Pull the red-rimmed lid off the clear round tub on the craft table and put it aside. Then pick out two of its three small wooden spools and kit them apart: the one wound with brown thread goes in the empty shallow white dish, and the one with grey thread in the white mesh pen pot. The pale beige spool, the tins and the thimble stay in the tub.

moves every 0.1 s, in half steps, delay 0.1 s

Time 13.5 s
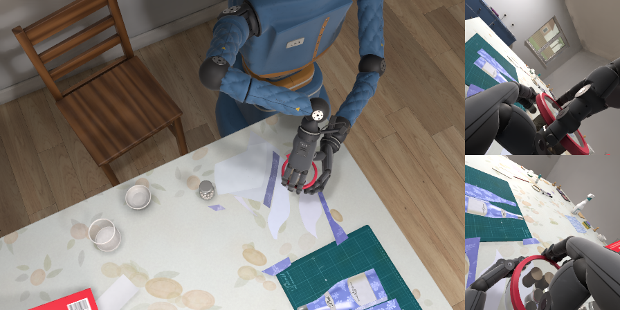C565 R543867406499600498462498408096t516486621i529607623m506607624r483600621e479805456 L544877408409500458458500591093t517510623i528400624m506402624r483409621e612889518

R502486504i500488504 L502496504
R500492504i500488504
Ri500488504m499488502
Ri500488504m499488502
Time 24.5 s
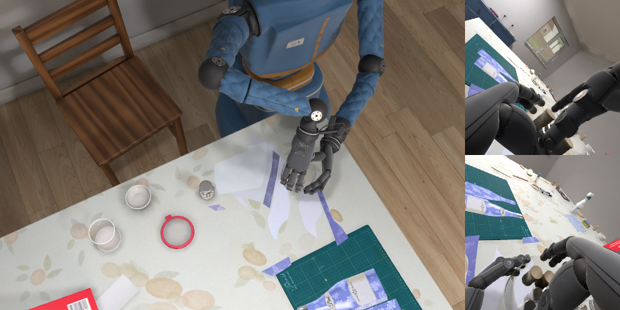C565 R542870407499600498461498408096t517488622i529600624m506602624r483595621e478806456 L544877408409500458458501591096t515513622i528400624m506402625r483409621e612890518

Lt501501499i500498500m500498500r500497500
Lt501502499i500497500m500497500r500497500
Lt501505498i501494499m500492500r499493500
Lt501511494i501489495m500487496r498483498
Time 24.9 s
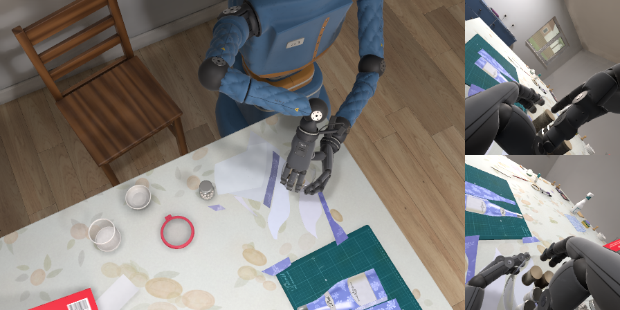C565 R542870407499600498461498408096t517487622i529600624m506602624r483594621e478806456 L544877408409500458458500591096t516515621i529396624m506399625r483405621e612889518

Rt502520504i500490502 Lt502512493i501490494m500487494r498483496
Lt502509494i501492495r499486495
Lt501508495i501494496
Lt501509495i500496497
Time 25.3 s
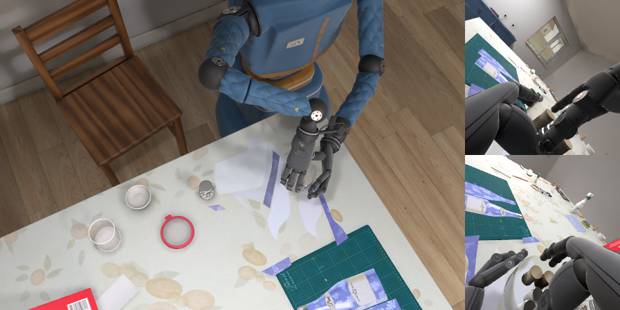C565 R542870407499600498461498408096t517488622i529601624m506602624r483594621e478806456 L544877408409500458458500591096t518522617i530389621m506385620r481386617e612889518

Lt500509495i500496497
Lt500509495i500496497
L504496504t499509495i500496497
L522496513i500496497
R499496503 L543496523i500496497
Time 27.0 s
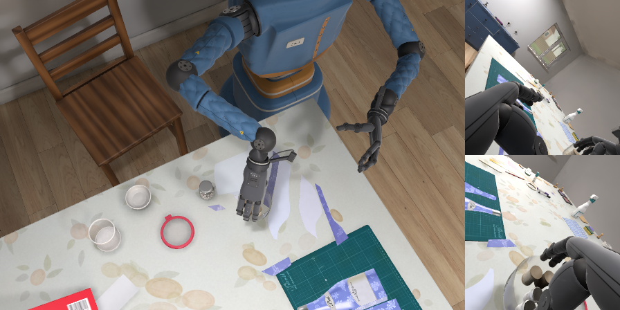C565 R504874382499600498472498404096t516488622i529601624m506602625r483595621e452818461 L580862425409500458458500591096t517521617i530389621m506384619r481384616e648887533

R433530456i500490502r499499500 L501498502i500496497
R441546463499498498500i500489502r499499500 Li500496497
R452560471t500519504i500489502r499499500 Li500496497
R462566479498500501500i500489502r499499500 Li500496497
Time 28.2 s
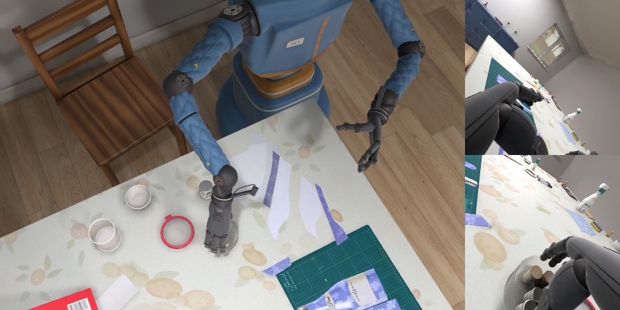C565 R483899368500600497476497403096t516487622i529601624m506602625r483595621e451829459 L580862425409500458458500591096t517521617i530389621m506384619r481384616e648887533

Rt501500500i500501500m500501500r500502500 Li500496497
Rt501499499i500502500m500502500r500503500 Li500496497
Rt500497499i500499501m500503500r500503500 Li500496497
R500498504t500494497i501505499m500507498r499507500 Li500496497
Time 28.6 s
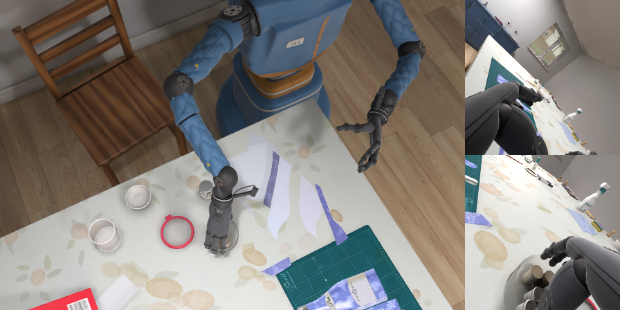C565 R483900368499600498476498403096t517485621i529604623m506604625r483597621e451829459 L580862425409500458458500591096t517521617i530389621m506384619r481384616e648887532

Rt500491496i501513494m500510496r499516496 Li500496497
Rt500495497i501513493m500508496r499515495 Li500496497
Ri501506495 Li500496497
R502492504t500501500i500502498 Li500496497
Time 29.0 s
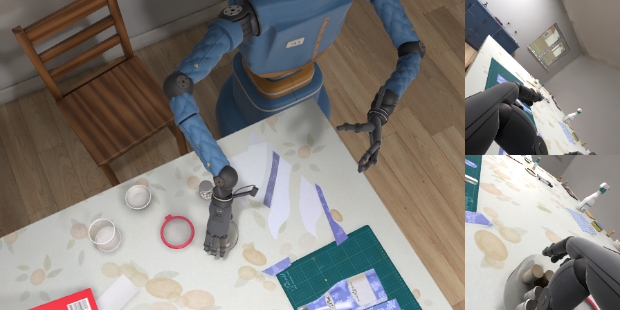C565 R483900368499600497476497403096t517477617i530614620m506614621r481613617e451829459 L580862425409500458458500591096t517521617i530389621m506384619r481384616e648887533

R502480504i500499500 Li500496497
R501468502t500501500 Li500496497
R501454502i500499500 Li500497497
R499446503i500499500 Li500497497
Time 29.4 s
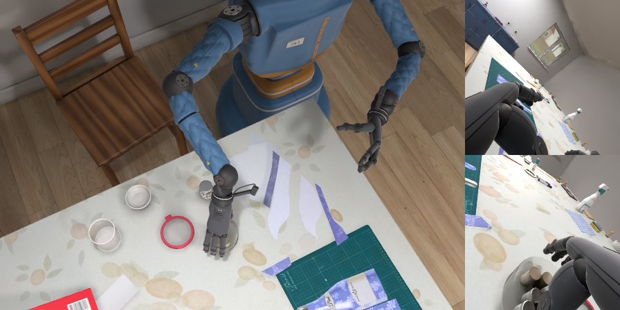C565 R483896368499600497476497403096t517479618i530615619m506615620r481615616e450827459 L580862425409500458458500591096t517521617i530389621m506384619r481384616e648887533

R500454504 Li500497497
R502468504 Li500496497
R502482504 Li500496497
Li500496497
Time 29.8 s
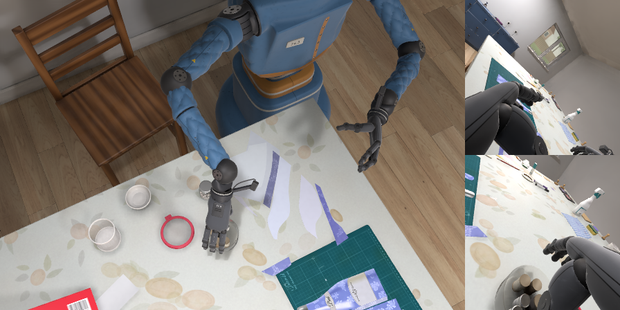C565 R483888368499600497476497403096t517479618i530614619m506615620r481615616e449825460 L580862425409500458458500591096t517521617i530389621m506384619r481384616e648887533

Li500496497
Li500496497
Li500496497
Li500496497
Rm500499500 Li500496497
Rt500502501i500497502m500484502r501491502 Li500496497
Rt500505503i499494504m500454492r504460501 Li500496497
Rt500508504i499492504m500439470r505435479 Li500496497
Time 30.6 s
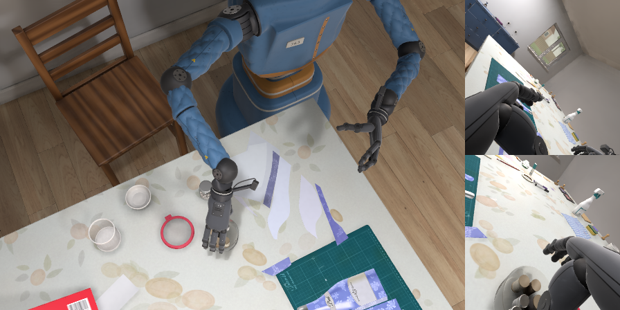C565 R483888368499600497476497403096t517480618i530613620m506603621r482608618e449825460 L580862425409500458458500591096t517521617i530389621m506384619r481384616e648887533

Rm500452459r504441455 Li500496497
Rr502469456 Li500496497
Li500497497
Rm500498493 Li500497497
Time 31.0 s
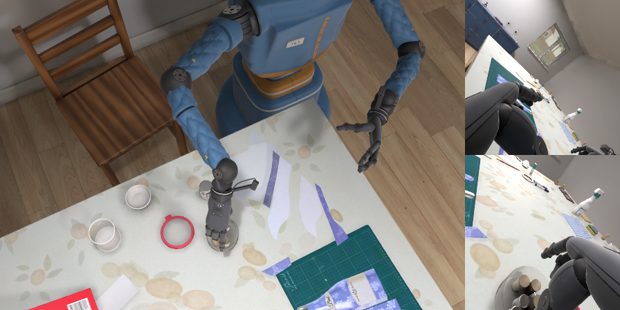C565 R483888368499600497476497403072t517487622i529606623m506545581r487541574e449825460 L580862425409500458458500591096t517521617i530389621m506384619r481384616e648887533

Rm500499495r500500494 Li500497497
Rm500499496 Li500496497
Rr500500497 Li500496497
Li500496497
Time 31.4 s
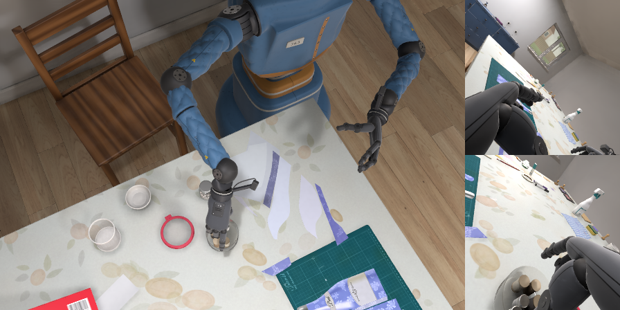C565 R483888368499600497476497403071t517487622i529606623m506544575r487540567e449825460 L580862425409500458458500591096t517521617i530389621m506384619r481384616e648887533

Li500496497
Li500496497
Li500496497
Li500496497
Li500496497
Li500496497
Li500496497
Li500496497
Li500496497
Li500496497
Li500497497
Li500497497
Li500497497
Li500496497
Li500496497
Li500496497
Li500496497
Li500496497
Li500496497
Li500496497
Li500496497
Li500496497
Li500496497
Li500496497
Li500496497
Li500496497
Li500497497
Li500497497
Li500496497
Li500496497
Li500496497
Li500496497
Li500496497
Li500496497
Li500496497
Li500496497
Li500497497
Li500497497
Li500496497
Li500496497
Li500496497
Li500496497
Li500496497
Li500496497
R501496502501494502500t500511502i499490502 Li500496497
R500496500500484504500t500516502i499484502 Li500496497
R497498499500474509500t500516501i499485501 Li500497497
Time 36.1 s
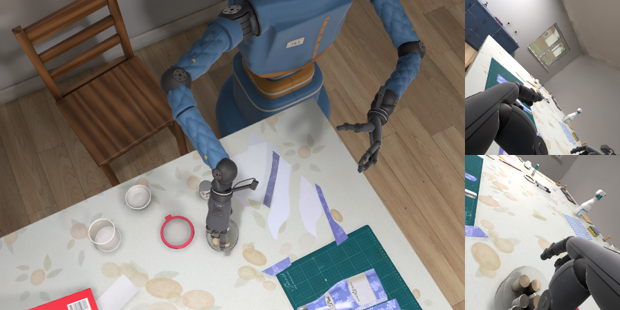C565 R483888368498600498482497402056t517497624i528596625m506544575r487540567e449825461 L580862425409500458458500591096t517521617i530389621m506384619r481384616e648887533

R497500499499468512500t500511500i499489500 Li500497497
R497500499499466512500t500511500i499489500 Li500496497
R497498499499464512500t500513500i499489500 Li500496497
R497498499501464511500t500513500i499489500 Li500496497
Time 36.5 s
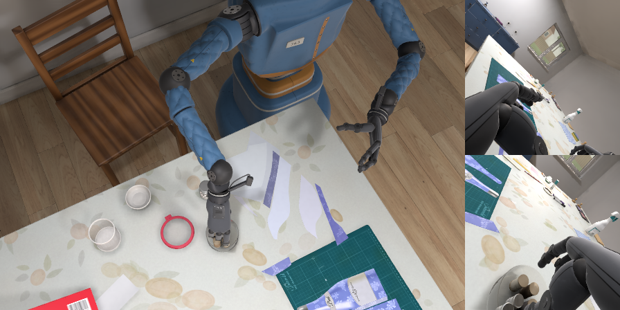C565 R482888367490599496508497400033t517513624i527580625m506544575r487540567e448826461 L580862425409500458458500591096t517521617i530389621m506384619r481384616e648887533

R497500499501466511500i499488500 Li500496497
R497500499499466512500t500507500i500495500 Li500496497
R497498499499466512500t500498500i500497500 Li500496497
R498498501501466511500t500502499i499494499m500500499 Li500496497
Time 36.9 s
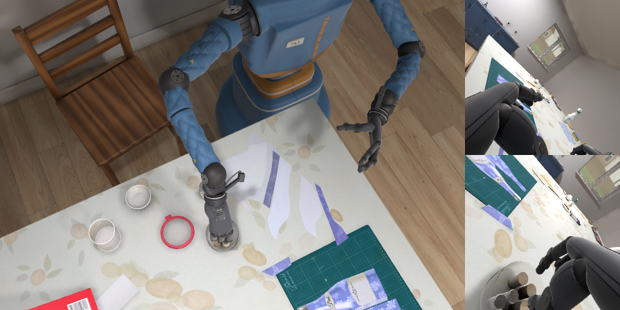C565 R481889365482598492534499406019t517521624i526571625m506544575r487540567e448827461 L580862425409500458458500591096t517521617i530389621m506384619r481384616e648887533

R498500501501464511500t500501500i500498500m500501500 Li500496497
R497500499499464512500t500503500i500497500 Li500497497
R496500500499466512500t500509499i499492498m500500498r500500498 Li500497497
R496500502499466512500t500501500i500500499m500499500r500500501 Li500496497
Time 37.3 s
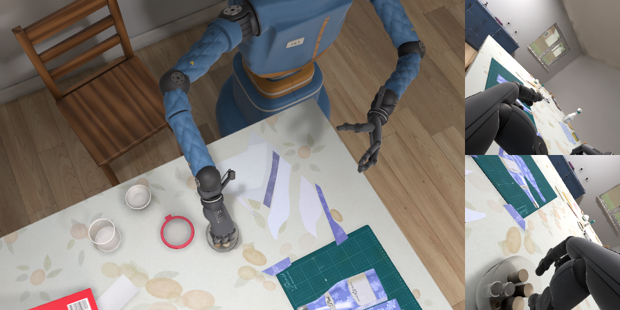C565 R480890364477596487558503419013t517525623i525565625m506544574r487540566e448829460 L580862425409500458458500591096t517521617i530389621m506384619r481384616e648887533

R498498501500466513500t499500500i501503500m500500501r500500501 Li500496497
R497498499502466513500t500498500m500500501r500500501 Li500496497
R498498501500468509500t500499500i500502501 Li500496497
R496500502499476507500e515500490 Li500496497
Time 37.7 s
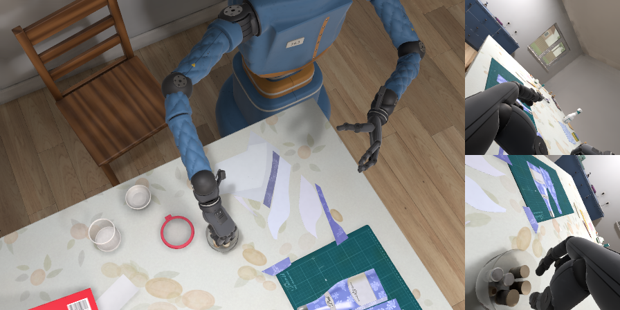C565 R479891364473594481577509436014t517525623i525568625m506544575r487540567e450831459 L580862425409500458458500591096t517521617i530389621m506384619r481384616e648887533

Li500496497
Li500496497
Li500496497
Li500497497
R502502504 Li500497497
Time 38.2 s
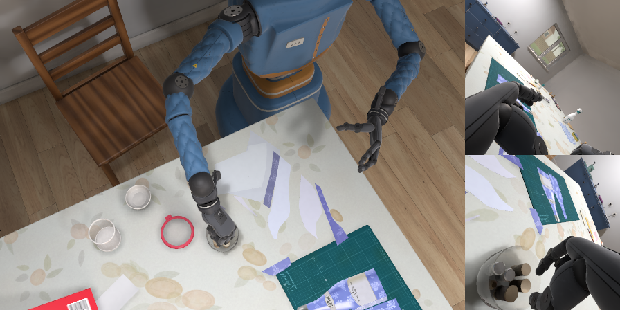C565 R479891363472594479579510440015t517525623i525568625m506544575r487540567e450830459 L580862425409500458458500591096t517521617i530389621m506384619r481384616e648887532

R500518504 Li500496497
R499530503e514508488 Li500496497
R499526503e513506491 Li500496497
R504514507e508504494 Li500496497
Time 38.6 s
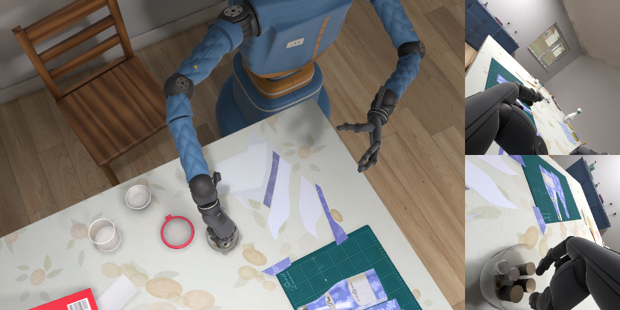C565 R479896363472594479579511440015t517525623i525568625m506544575r487540567e451831458 L580862425409500458458500591096t517521617i530389621m506384619r481384616e648887532

R510508515 Li500496497
R514506520 Li500496497
R514506520i500504501 Li500496497
R512502519 Li500496497
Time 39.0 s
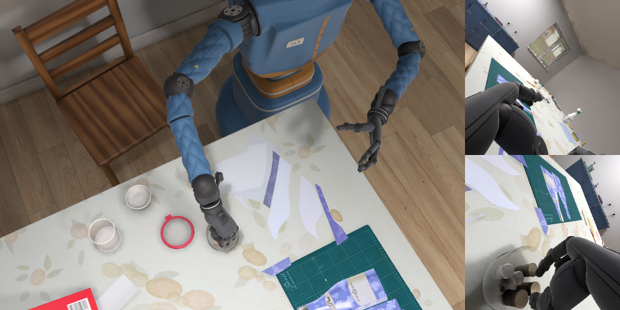C565 R481897365472594478579509440013t517525623i525565624m506544575r487540567e450830459 L580862425409500458458500591096t517521617i530389621m506384619r481384616e648887532

R505494515498500496500i501506501 Li500497497
R496488506495500494500 Li500497497
R487490493i500504501 Li500496497
R484492486500498500500i500499500 Li500496497
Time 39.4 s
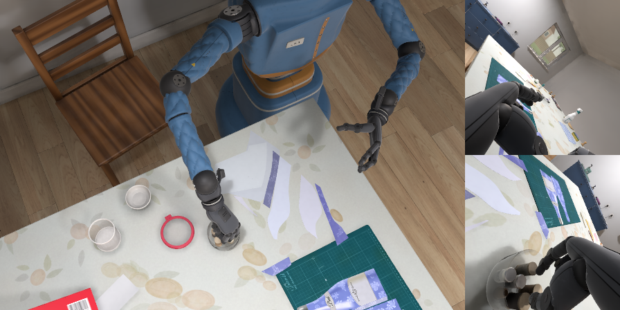C565 R482896366475594476579506439016t517525623i526570625m506544575r487540567e448830460 L580862425409500458458500591096t517521617i530389621m506384619r481384616e648887532

R483496484 Li500496497
R485496488501500502500 Li500496497
Ri500499500 Li500496497
Li500496497
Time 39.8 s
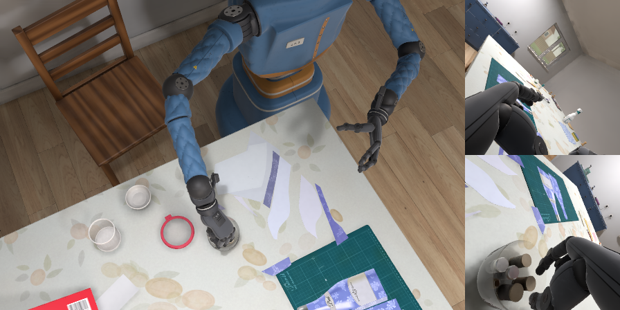C565 R478896362475594477580507440015t517524623i526569625m506544575r487540567e451832458 L580862425409500458458500591096t517521617i530389621m506384619r481384616e648887532

Li500496497
Li500496497
R500498504500498500500 Li500497497
R500500504500490500500 Li500497497
R500504504500486500500e512504494 Li500496497
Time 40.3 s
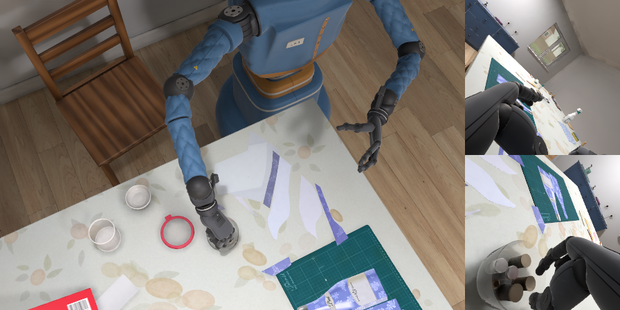C565 R478896362475594477581507442015t517524623i525568625m506544575r487540567e451832458 L580862425409500458458500591096t517521617i530389621m506384619r481384616e648887532

R500508504 Li500496497
R501506502500496500500 Li500496497
R501510502 Li500496497
R502510504 Li500496497
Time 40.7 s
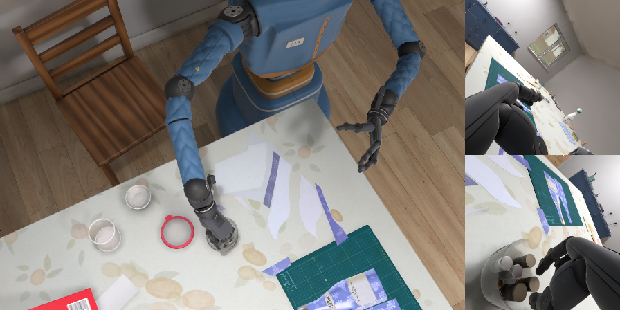C565 R478898362476594476584507447015t517524623i525568625m506544575r487540567e452833457 L580862425409500458458500591096t517521617i530389621m506384619r481384616e648887532

R500508504 Li500496497
R500506504 Li500496497
Li500496497
Li500496497
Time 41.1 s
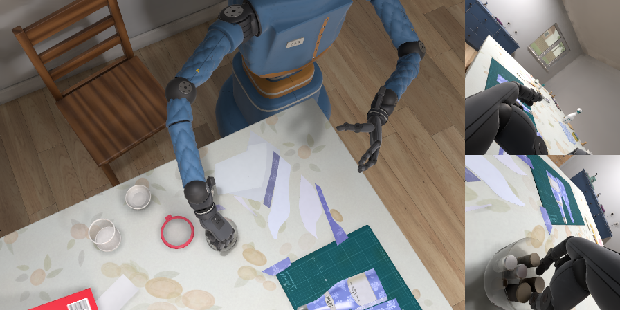C565 R478901362476594476584507447015t517524623i525568625m506544575r487540567e452834457 L580862425409500458458500591096t517521617i530389621m506384619r481384616e648887532

Li500497497
Li500497497
Rt500504500i500495500 Li500497497
Ri500494500 Li500496497
Rt500504500i500494500 Li500496497
Rt500499500i500498499 Li500496497
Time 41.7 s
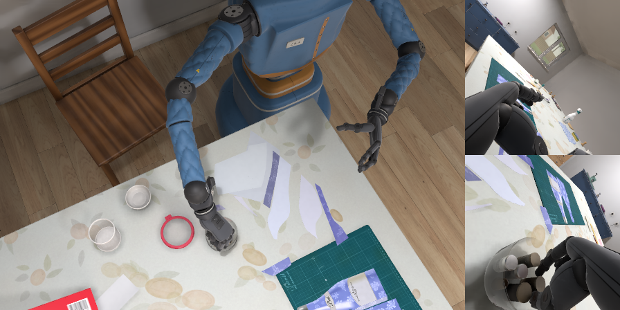C565 R478901362476594476584507447011t517527623i525565625m506544575r487540567e452834457 L580862425409500458458500591096t517521617i530389621m506384619r481384616e648887532

Rt501504499i500495498m500500499r500500499 Li500496497
Rt501506499i500494498m500500497r500500497 Li500496497
Li500496497
Rm500500497r500500497 Li500496497
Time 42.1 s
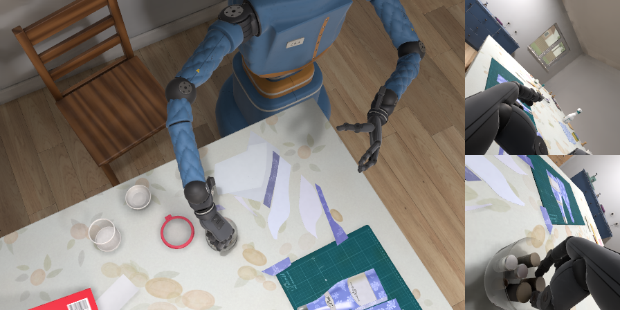C565 R478901362476594476584507447010t517527623i525563625m506544573r487540565e452834457 L580862425409500458458500591096t517521617i530389621m506384619r481384616e648887532

R502492504t501506499m500500497r500500497 Li500496497
R502478504m500500497r500500497 Li500496497
R501466506i500494499m500500497r500500497 Li500496497
R501456506m500500497 Li500496497
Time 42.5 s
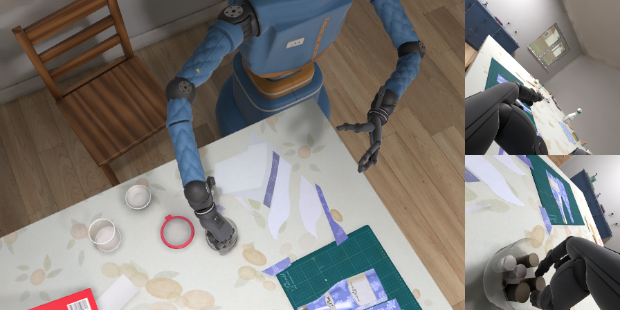C565 R478898362476594476584507447009t517528623i525563625m506544569r487540561e451832458 L580862425409500458458500591096t517521617i530389621m506384619r481384616e648887532

R501446506m500500497r500501498 Li500496497
R499430507 Li500497497
R485428514500504500500 Li500497497
R453446531500510500500r500501499 Li500496497
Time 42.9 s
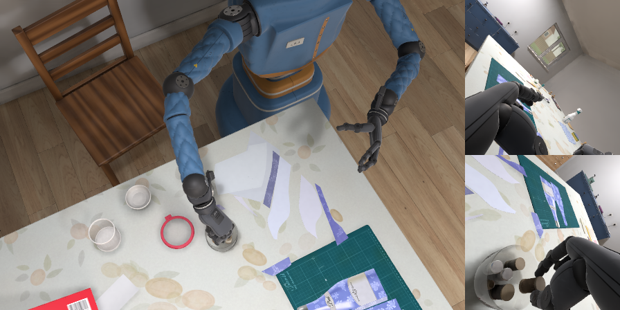C565 R478886363476594476584507446009t517528623i525563625m506544566r487541559e449827460 L580862425409500458458500591096t517521617i530389621m506384619r481384616e648887532

R426468544500516500500 Li500496497
R416480547500518500500 Li500496497
R417486549500518500500 Li500496497
R416492551500518500500 Li500496497
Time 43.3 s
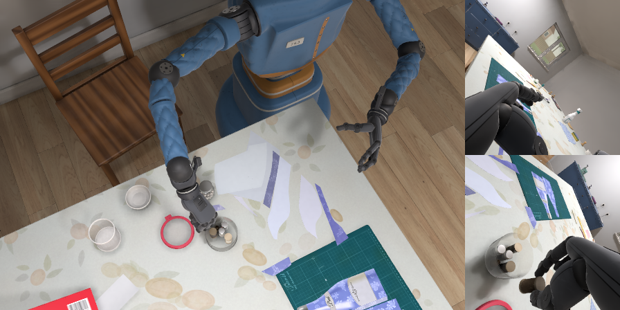C565 R461880372474594478577507437009t517528624i525563625m506544566r487542558e435829472 L580862425409500458458500591096t517521617i530389621m506384619r481384616e648887533

R416496551501518502500 Li500496497
R416500551501518502500 Li500496497
R416500551501518502500 Li500496497
R416500551500518500500 Li500496497
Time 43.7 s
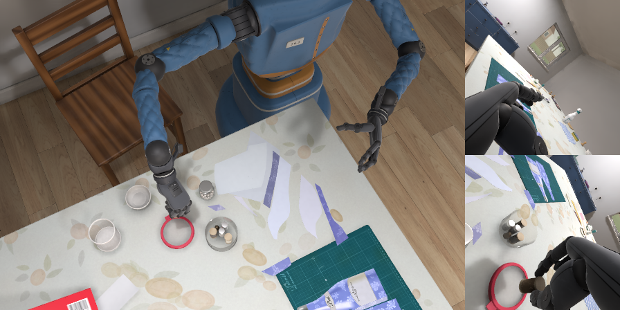C565 R442880383471594482567507426009t517528624i525563625m506544566r487542558e424841484 L580862425409500458458500591096t517521617i530389621m506384619r481384616e648887532

R416500551500516500500 Li500497497
R416500551503516501500 Li500497497
R420504549503518501500 Li500497497
R424520545501520502500 Li500496497
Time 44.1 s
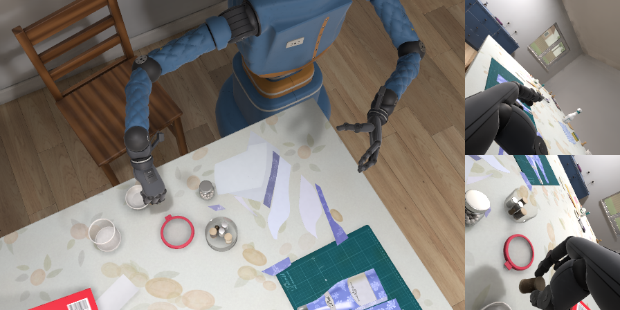C565 R423881393469594486557507418009t517528624i525563625m506544566r487542558e420856492 L580862425409500458458500591096t517521617i530389621m506384619r481384616e648887532

R439532535501518502500 Li500496497
R468536521501514502500 Li500496497
R490530507501508502500 Li500496497
R500514504501504502500 Li500496497
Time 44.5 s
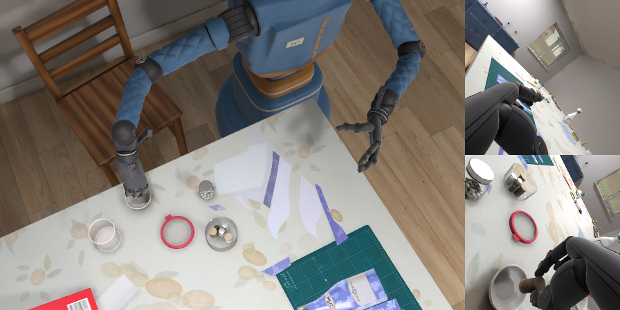C565 R412889399468594490547507412009t517528624i525563625m506544566r487542558e420863497 L580862425409500458458500591096t517521617i530389621m506384619r481384616e648887532

Li500496497
R501496502 Li500496497
R501496502 Li500496497
R501502502 Li500496497
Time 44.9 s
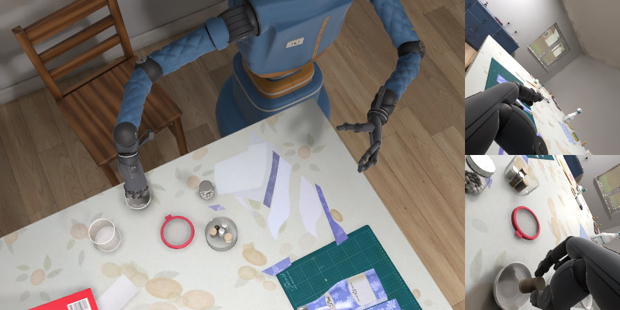C565 R412890399467594491546508411009t517528624i525563625m506544566r487542558e420863497 L580862425409500458458500591096t517521617i530389621m506384619r481384616e648887532

R502520504 Li500496497
R502534504 Li500496497
R502534504 Li500496497
R501526502 Li500497497
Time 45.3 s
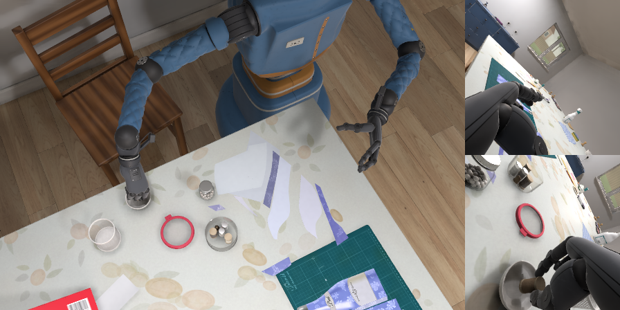C565 R412897399467594491546508411009t517528624i525563625m506544566r487542558e420865498 L580862425409500458458500591096t517521617i530389621m506384619r481384616e648887532

R501518502 Li500497497
R502510504t501503499i500496499 Li500496497
Rt500501500i500499500 Li500496497
Rt500499500i500501500 Li500496497
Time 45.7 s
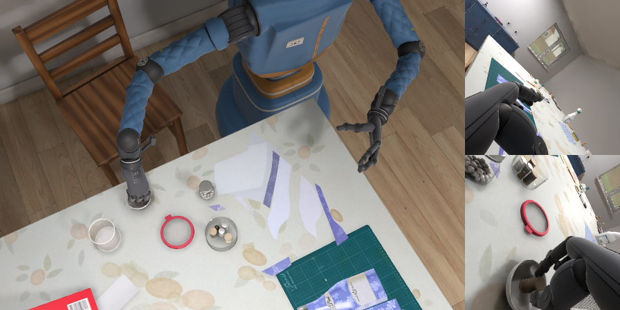C565 R412900399467594491546508411010t516527623i525563625m506544566r487542558e420866499 L580862425409500458458500591096t517521617i530389621m506384619r481384616e648887532

Rt500499500i500502500 Li500496497
Rt500498500i500503500 Li500496497
Rt500497500i500503500 Li500496497
Rt500496500i500505500m500500503r500499502 Li500496497
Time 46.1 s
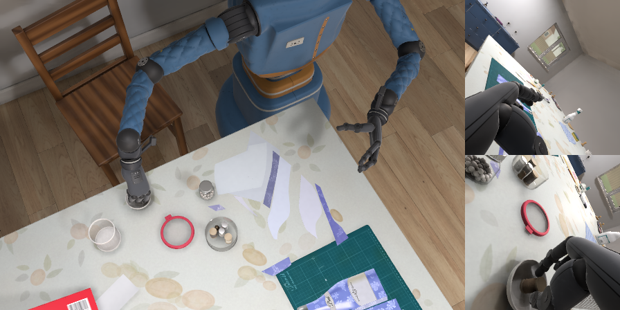C565 R412900399467594491546508411014t516525624i525566625m506544566r487542558e420866499 L580862425409500458458500591096t517521617i530389621m506384619r481384616e648887532

Rt500498500m500500506r500499505 Li500496497
Rm500500506r500499506 Li500496497
Rm500500505r500499505 Li500497497
Rt501500500m500500503r500500504 Li500497497
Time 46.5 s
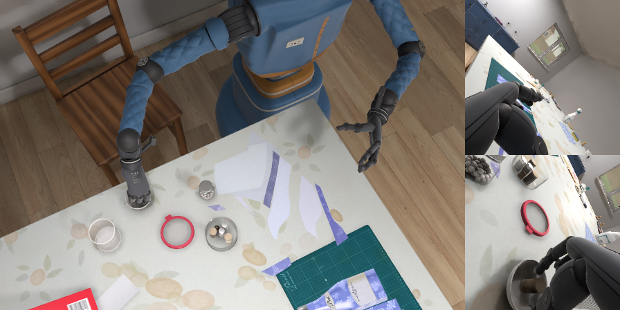C565 R412900399467594491546508411018t516523624i526570625m506544572r487540564e420866499 L580862425409500458458500591096t517521617i530389621m506384619r481384616e648887532

Rm500500502r500500502 Li500497497
Li500496497
Rm500500501 Li500496497
Li500496497
R501490502 Li500496497
R501470502 Li500496497
R504448503 Li500496497
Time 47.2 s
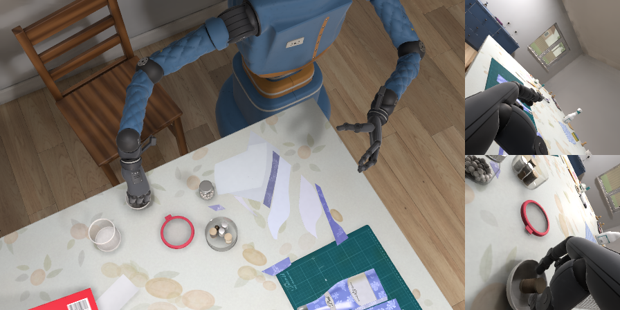C565 R412899399467594491546508411018t517523624i526570625m506544575r487540566e420865498 L580862425409500458458500591096t517521617i530389621m506384619r481384616e648887532

R509436500 Li500496497
R525440492498506501500 Li500496497
R551460481496520504500 Li500496497
R569478472495530507500 Li500496497
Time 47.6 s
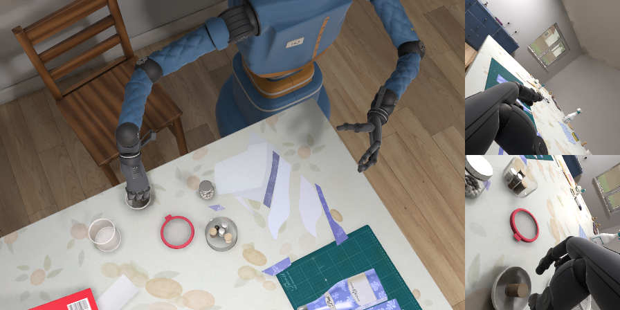C565 R416887397466594491542507409018t517523624i526570625m506544575r487540566e420861495 L580862425409500458458500591096t517521617i530389621m506384619r481384616e648887533

R579490467494532505500 Li500496497
R583494465494534505500 Li500496497
R585494464492534506500 Li500496497
R585492464492534506500e536384435 Li500497497
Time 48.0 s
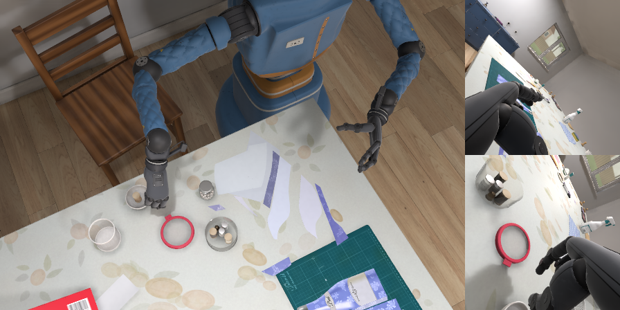C565 R434886389460591497517505402018t517523624i526570625m506544575r487540566e423845485 L580862425409500458458500591096t517521617i530389621m506384619r481384616e648887532

R583494465494532505500e560386423 Li500497497
R583494465493532504500e581404417 Li500497497
R587494463493534504500e597426417 Li500496497
R585494464491534505500e611446417 Li500496497
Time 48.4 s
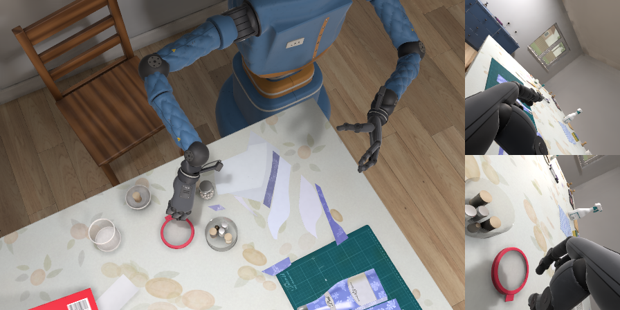C565 R452885381455589504492500400018t517523624i526570625m506544575r487540566e439824469 L580862425409500458458500591096t517521617i530389621m506384619r481384616e648887532

R587494463492532506500e620464424 Li500496497
R581496466494532505500t500502500i500498500e621486432 Li500496497
R570508469494532505500 Li500496497
R554518477494530505500 Li500496497
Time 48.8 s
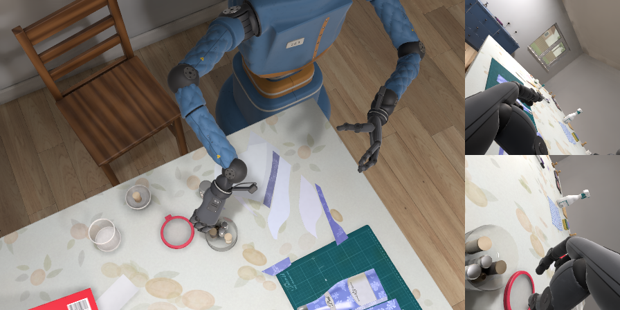C565 R470885373453587512467495406016t517524624i526569625m506544575r487540566e465820454 L580862425409500458458500591096t517521617i530389621m506384619r481384616e648887533

R530530489494522505500 Li500496497
R511528499495514503500 Li500496497
R502514504 Li500496497
R502500504498502501500 Li500496497
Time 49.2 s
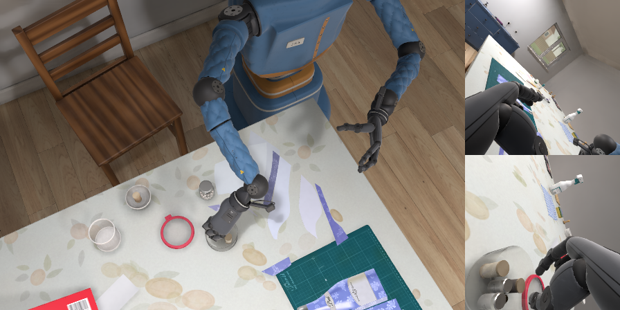C565 R476892370453587516453490412015t517525624i525568625m506544575r487540566e474824450 L580862425409500458458500591096t517521617i530389621m506384619r481384616e648887532

Li500496497
R499494503500500500500 Li500496497
Li500496497
Li500497497
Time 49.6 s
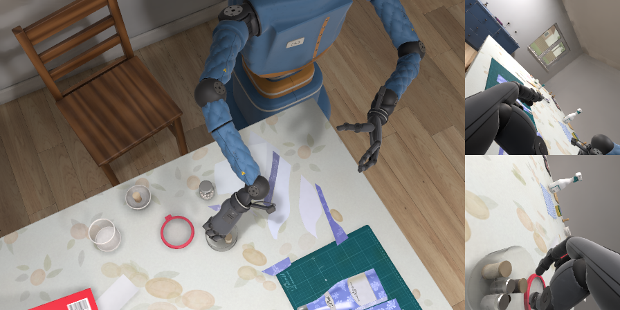C565 R476892370453587516452490413015t517525624i525568625m506544575r487540566e474824450 L580862425409500458458500591096t517521617i530389621m506384619r481384616e648887533

R500500504500498500500 Li500497497
R496512504500494500500 Li500497497
R494520505500492500500 Li500496497
R494520505500494500500 Li500496497
